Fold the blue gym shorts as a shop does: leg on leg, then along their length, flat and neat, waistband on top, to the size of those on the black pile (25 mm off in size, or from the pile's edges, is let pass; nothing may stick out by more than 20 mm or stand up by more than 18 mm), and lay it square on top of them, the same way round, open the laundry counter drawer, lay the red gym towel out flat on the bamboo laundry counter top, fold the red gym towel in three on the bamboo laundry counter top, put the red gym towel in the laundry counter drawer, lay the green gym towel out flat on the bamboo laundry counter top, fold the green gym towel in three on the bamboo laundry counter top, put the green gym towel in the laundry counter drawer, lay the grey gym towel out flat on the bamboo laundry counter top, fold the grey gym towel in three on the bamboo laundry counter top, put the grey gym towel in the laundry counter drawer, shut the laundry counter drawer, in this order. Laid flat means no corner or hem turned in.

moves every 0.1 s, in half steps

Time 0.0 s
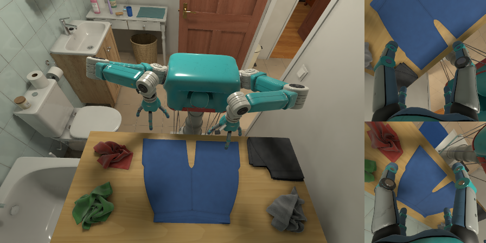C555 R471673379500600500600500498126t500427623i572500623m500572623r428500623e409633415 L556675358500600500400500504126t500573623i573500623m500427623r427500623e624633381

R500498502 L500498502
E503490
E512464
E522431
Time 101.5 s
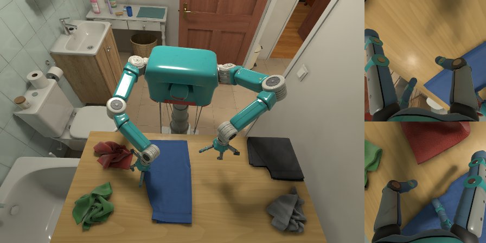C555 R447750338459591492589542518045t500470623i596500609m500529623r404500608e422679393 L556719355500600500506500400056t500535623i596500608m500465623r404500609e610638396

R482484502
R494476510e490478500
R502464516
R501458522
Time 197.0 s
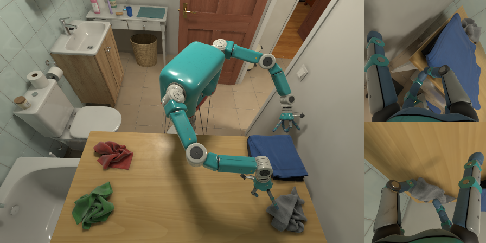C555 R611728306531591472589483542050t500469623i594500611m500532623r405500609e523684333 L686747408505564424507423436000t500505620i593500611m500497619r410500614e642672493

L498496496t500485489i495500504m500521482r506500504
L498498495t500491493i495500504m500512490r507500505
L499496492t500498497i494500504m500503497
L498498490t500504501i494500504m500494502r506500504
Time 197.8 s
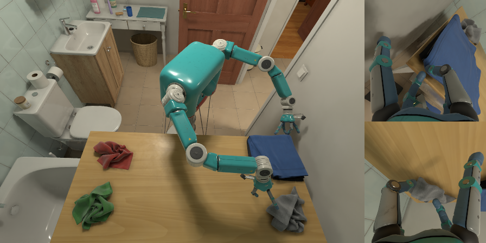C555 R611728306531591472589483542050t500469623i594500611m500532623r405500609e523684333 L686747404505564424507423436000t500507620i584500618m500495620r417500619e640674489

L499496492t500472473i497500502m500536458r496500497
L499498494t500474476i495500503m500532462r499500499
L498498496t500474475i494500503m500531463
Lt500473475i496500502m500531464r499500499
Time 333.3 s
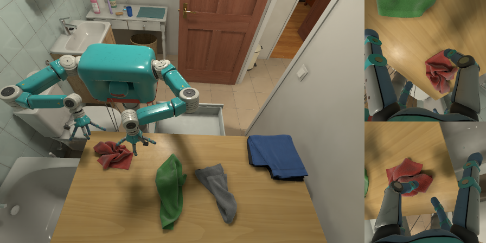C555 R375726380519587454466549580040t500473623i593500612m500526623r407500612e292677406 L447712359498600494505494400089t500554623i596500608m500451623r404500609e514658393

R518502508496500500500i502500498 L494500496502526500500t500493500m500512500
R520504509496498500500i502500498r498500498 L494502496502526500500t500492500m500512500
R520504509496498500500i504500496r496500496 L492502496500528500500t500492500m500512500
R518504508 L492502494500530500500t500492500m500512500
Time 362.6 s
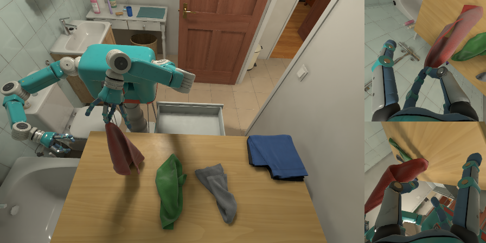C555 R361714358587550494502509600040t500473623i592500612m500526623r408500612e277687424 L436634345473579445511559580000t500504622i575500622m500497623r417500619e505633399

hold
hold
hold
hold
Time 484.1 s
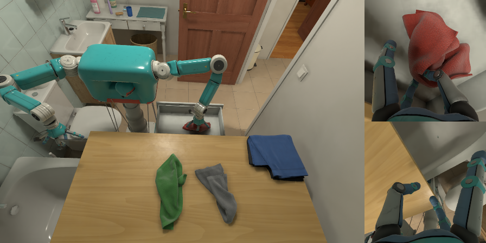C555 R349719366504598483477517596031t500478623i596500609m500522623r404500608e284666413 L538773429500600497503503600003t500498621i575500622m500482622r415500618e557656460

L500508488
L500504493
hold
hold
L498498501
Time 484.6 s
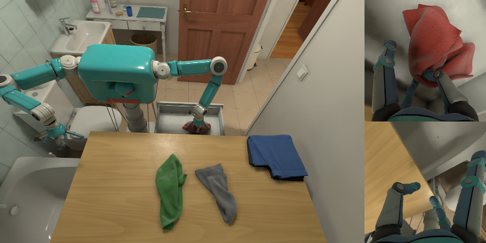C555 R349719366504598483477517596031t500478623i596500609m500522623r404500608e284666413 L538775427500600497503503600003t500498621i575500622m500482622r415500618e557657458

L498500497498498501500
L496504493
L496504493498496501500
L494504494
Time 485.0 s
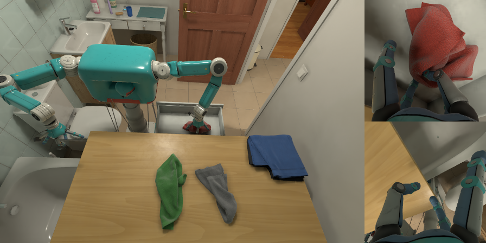C555 R349719366504598483477517596031t500478623i596500609m500522623r404500608e284666413 L537776425500600496501504600003t500498621i575500622m500482622r415500618e557658457

L494504494499496498500
L496504493499496498500
L494504494498496501500
L494504494498496501500
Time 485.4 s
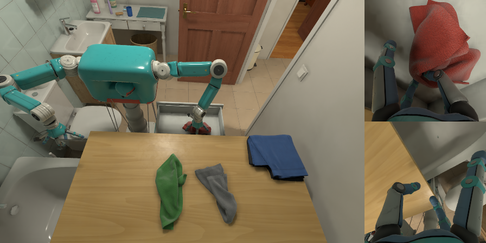C555 R349719366504598483477517596031t500478623i596500609m500522623r404500608e284666413 L536777424500600495499505600003t500498621i575500622m500482622r415500618e557660455

L494504494498496501500
L494504494497496499500
L492506495
L492506495500496500500
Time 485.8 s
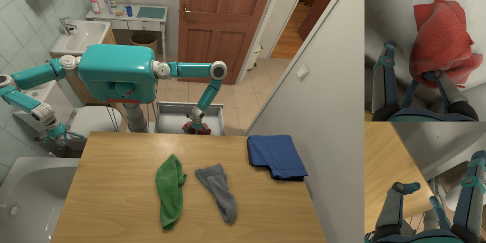C555 R349719366504598483477517596031t500478623i596500609m500522623r404500608e284666413 L535779422500600493496507600003t500498621i575500622m500482622r415500618e558662454

L494504494500496500500
L492504495498496501500
L492504498498496501500
L493504497497496499500
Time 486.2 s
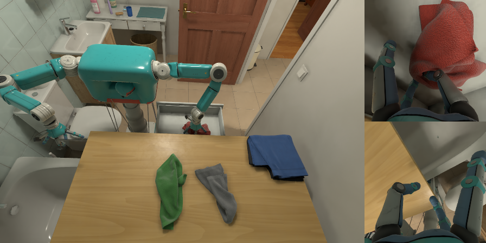C555 R349719366504598483477517596031t500478623i596500609m500522623r404500608e284666413 L533780421500600493493507600003t500498621i575500622m500482622r415500618e558664452

L492504495499496498500
L491504496500496500500
L491504496498496501500
L492504498498496501500
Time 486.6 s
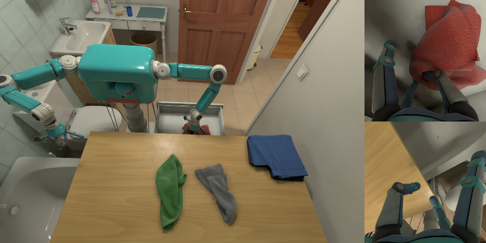C555 R349719366504598483477517596031t500478623i596500609m500522623r404500608e284666413 L531782420500600492490508599003t500498621i575500622m500482622r415500618e558665450

L492504498500496500500
L492504498500496500500e498506485
L492504498500496500500
L491504496499496498500
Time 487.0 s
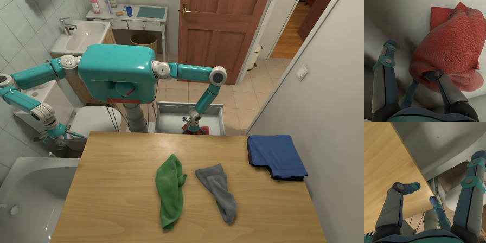C555 R349719366504598483477517596031t500478623i596500609m500522623r404500608e284666413 L529783420500600492487508599003t500498621i575500622m500482622r415500618e557667448

L492504498499496498500
L492504498498496501500
L490504499498496501500
L491504501500496500500
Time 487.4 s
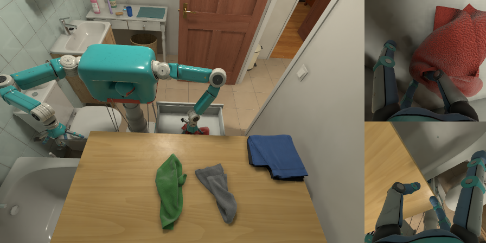C555 R349719366504598483477517596031t500478623i596500609m500522623r404500608e284666413 L528785419501600491484509598003t500498621i575500622m500482622r415500618e557669447

L491504501500496500500
L492504498500496500500
hold
hold
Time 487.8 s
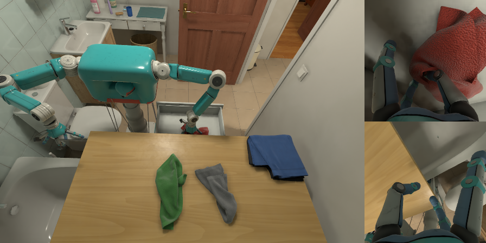C555 R349719366504598483477517596031t500478623i596500609m500522623r404500608e284666413 L526786419501600491482509598003t500498621i575500622m500482622r415500618e557671445

hold
hold
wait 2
Lt500484486i503500498m500531479r498500499
Lt500502497i511500494m500516492r495500496
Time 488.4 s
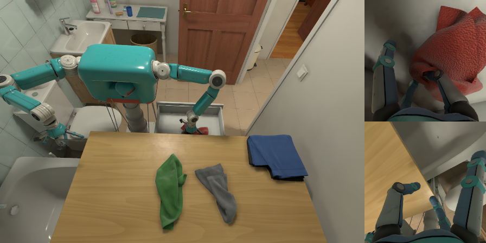C555 R349719366504598483477517596031t500478623i596500609m500522623r404500608e284666413 L526786419501600491482509598003t500499621i576500622m500482622r414500617e557670445

Lt500520502i512500494m500500499r493500495
Lt500523502i515500491m500495501r493500495
Lt500523502i511500492m500492502
Lt500516501i506500495
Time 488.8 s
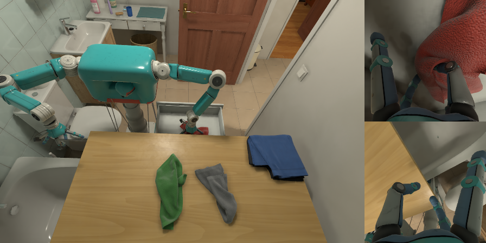C555 R349719366504598483477517596031t500478623i596500609m500522623r404500608e284666413 L526786419501600491482509598031t500523623i592500613m500479623r409500613e557670445

Lt500504501i503500497m500497501r497500497
Lt500500501i505500496r495500495
Lt500490497i504500496m500513495r496500497
Lt500481491i502500499m500526486r499500499
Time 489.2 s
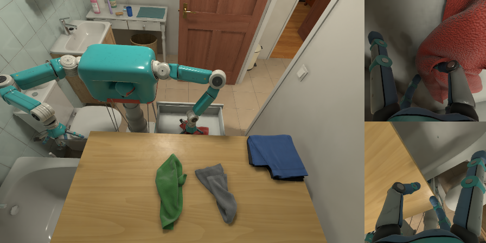C555 R349719366504598483477517596031t500478623i596500609m500522623r404500608e284666413 L526786419501600491482509598025t500521622i593500612m500482621r407500612e557670445

Lt500478488i497500502m500530481r502500502
Lt500489495i495500504m500516492r506500504
Lt500499501i495500504m500503500r505500504
L498498501t500502503i494500504m500499503r505500504
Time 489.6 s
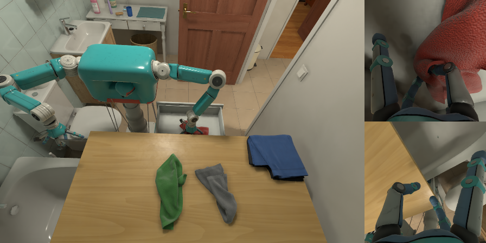C555 R349719366504598483477517596031t500478623i596500609m500522623r404500608e284666413 L526786419501600491482509598005t500512619i589500615m500494617r411500615e557670445

Lt500502502i496500503m500497503r506500504
Lt500500501m500498503r503500502
Lt500499501m500498503r499500500
Lt500500501i503500498r498500499
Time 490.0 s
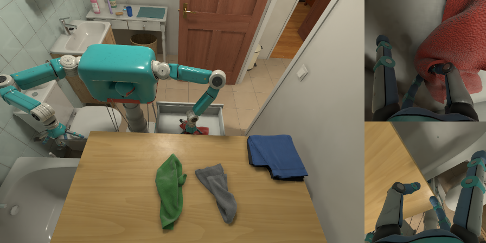C555 R349719366504598483477517596031t500478623i596500609m500522623r404500608e284666413 L526786419501600491482509598009t500513621i586500617m500491620r414500617e557671445

Lt500501501i504500497m500498502r497500498
Li505500496m500499501r496500497
L501494502t500501501i505500496m500499501r495500496
L500486504i505500496m500499501r495500496
L499480506i505500496r496500496
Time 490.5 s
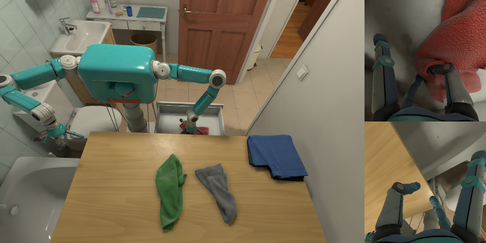C555 R349719366504598483477517596031t500478623i596500609m500522623r404500608e284666413 L526785419501600491482509598012t500515622i589500615m500489622r410500614e557670446

L497476507i505500496
L498476508r496500497
L500474507
L500472507i502500498r496500496
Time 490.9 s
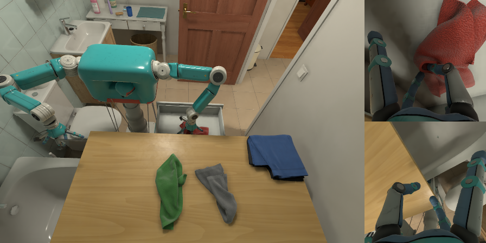C555 R349719366504598483477517596031t500478623i596500609m500522623r404500608e284666413 L526780420501600491482509598013t500515623i593500611m500489623r408500613e558666449

L502472508502498499500
L504470510t500507501i503500497m500489501r497500497
L502470508501498502500t500508501i503500497m500488501r494500495
L504470510503496501500
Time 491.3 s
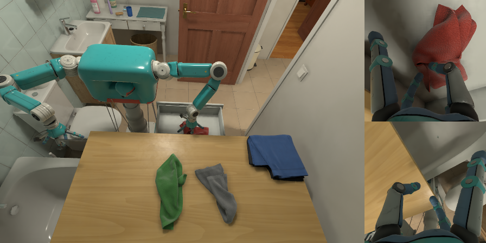C555 R349719366504598483477517596031t500478623i596500609m500522623r404500608e284666413 L526774422501600492481508598024t500520623i593500612m500483623r408500612e557661454

L506468510503496501500t500503500
L508466509503498501500m500498500r498500498
L510468508503498501500
L510468508503496501500
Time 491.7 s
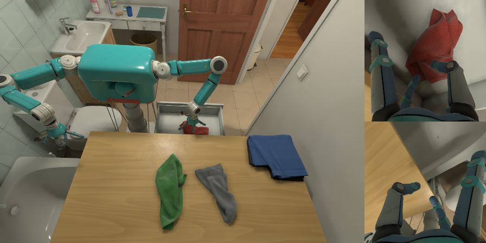C555 R349719366504598483477517596031t500478623i596500609m500522623r404500608e284666413 L528767424501600495479505598032t500523623i593500612m500478623r405500609e557655459

L510466508503496501500
L510466508503498501500r498500498
L510468508503498501500
L510468508503496501500
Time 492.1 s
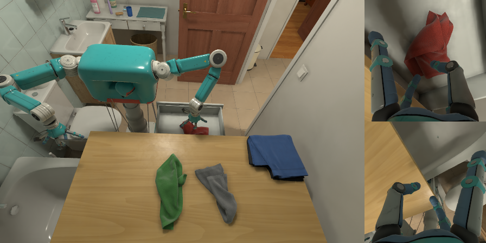C555 R349719366504598483477517596031t500478623i596500609m500522623r404500608e284666413 L530760426501600497476503597032t500523623i593500612m500478623r406500610e555650466

L510468508503496501500
L510470508503496501500
L511470507503496501500
L511470507503496501500
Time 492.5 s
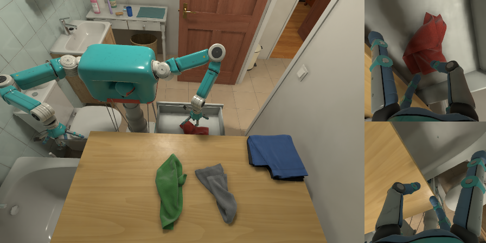C555 R349719366504598483477517596031t500478623i596500609m500522623r404500608e284666413 L532754427500600499473501596032t500523623i593500612m500478623r406500610e553646472

L511472507503496501500e492492529
L510474505503496501500
L510474505503496501500
L510474505
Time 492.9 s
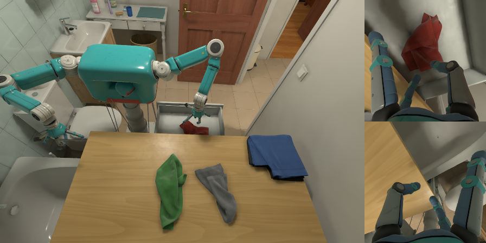C555 R349719366504598483477517596031t500478623i596500609m500522623r404500608e284666413 L535748428500600501470499596032t500523623i593500612m500478623r406500610e551644477

L510476505503498501500
L510478505503496501500
L509480504
L507484503501498502500
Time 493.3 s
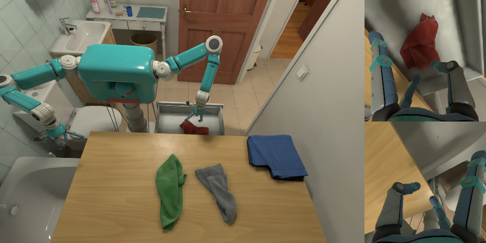C555 R349719366504598483477517596031t500478623i596500609m500522623r404500608e284666413 L537744429500600503469497595032t500523623i593500612m500478623r406500610e550642481

hold
hold
hold
L501502502500492500500
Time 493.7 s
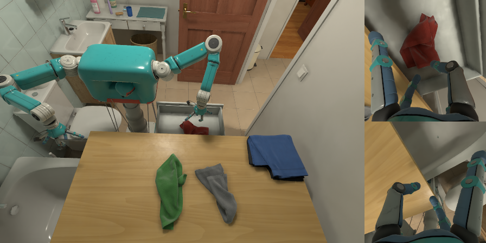C555 R349719366504598483477517596031t500478623i596500609m500522623r404500608e284666413 L537743429499600503468497595032t500523623i593500612m500478623r406500610e549642482

L500504504499484498500
L500504504499478498500
L500504504498476501500
L500506504498476501500
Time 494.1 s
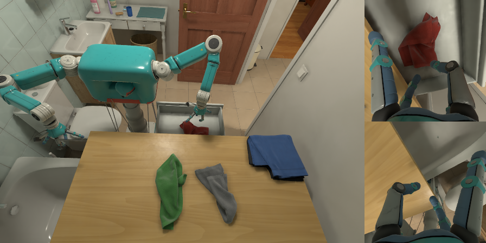C555 R349719366504598483477517596031t500478623i596500609m500522623r404500608e284666413 L537744430499600502454497589032t500523623i593500612m500478623r406500610e549642481

L500508504497474499500
L499508506497474499500
L500508507498472501500
L500508507498470501500
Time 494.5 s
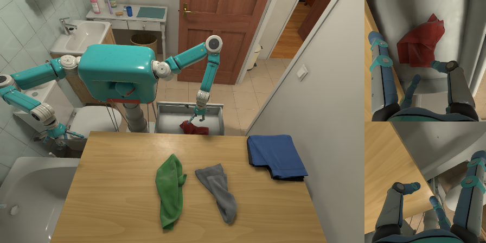C555 R349719366504598483477517596031t500478623i596500609m500522623r404500608e284666413 L537747431498600500437499578032t500523623i593500612m500478623r406500610e549642481

L501508506499470498500
L500510504499470498500
L499510506498468501500e503508501
L500510507498466501500
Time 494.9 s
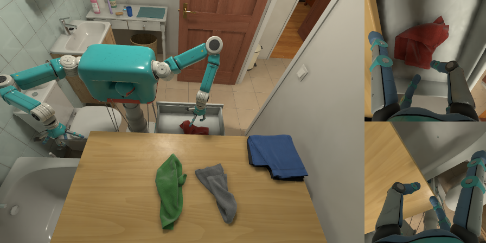C555 R349719366504598483477517596031t500478623i596500609m500522623r404500608e284666413 L537749432499600499420499561032t500523623i593500612m500478623r406500610e550642481

L501510506497466499500
L500512507497466499500
R500498500 L500512507497466499500
L500512507497464499500
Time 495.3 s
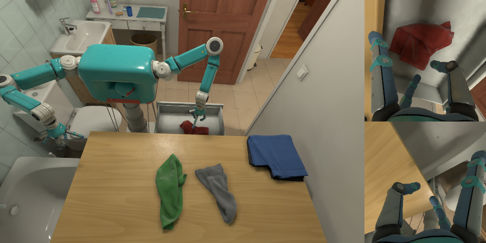C555 R349719366504598483477517596031t500478623i596500609m500522623r404500608e284666413 L537752433499600497407501538032t500523623i593500612m500478623r406500610e550643480

L501512509498464501500
L500514507499464503500
L500514507499464503500
L500514507499464503500
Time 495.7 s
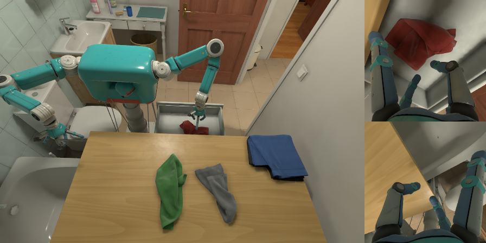C555 R349719366504598483477517596031t500478623i596500609m500522623r404500608e285666413 L537756435499600496401499511032t500523623i593500612m500478623r406500610e551644479

L500514507499464503500
L498514508499466503500
L497514507500466504500
L497514507500466504500
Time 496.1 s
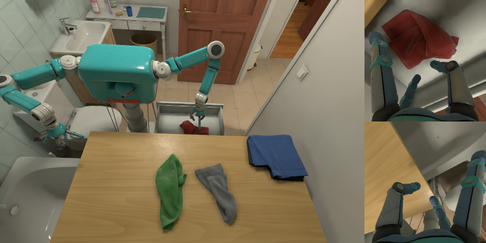C555 R349719366504598483477517596031t500478623i596500609m500522623r404500608e285666413 L537759436498600496401497485032t500523623i593500612m500478623r406500610e552645477

L497514507499466503500e506512499
L495514508499466503500
L495514508498468504500
L495514508499468506500
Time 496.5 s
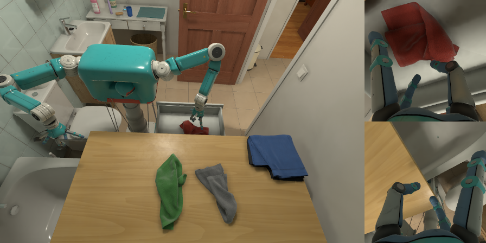C555 R349719366504598483477517596031t500478623i596500609m500522623r404500608e284666413 L536763438496600494409494460032t500523623i593500612m500478623r406500610e553648476

L495512508500468504500
L495512508499470503500
L495514508499472503500
L494512506499472503500
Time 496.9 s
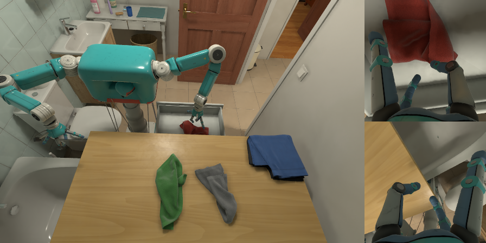C555 R349719366504598483477517596031t500478623i596500609m500522623r404500608e285666413 L535766439495600493420492440032t500523623i593500612m500478623r406500610e554649474

L496512505499474503500e505504481
L497510507499476503500e503500475
L497510507501476502500e504506483
L494510506499478503500
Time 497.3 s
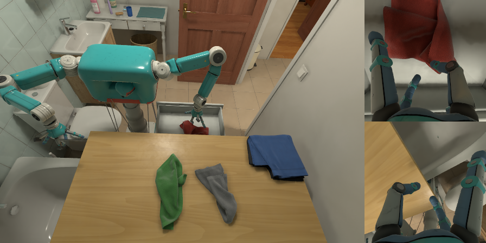C555 R349719366504598483477517596031t500478623i596500609m500522623r404500608e285666413 L534769440494600492434490426032t500523623i593500612m500478623r406500610e555650470

L498508504499482503500
L499504506501488502500
hold
hold
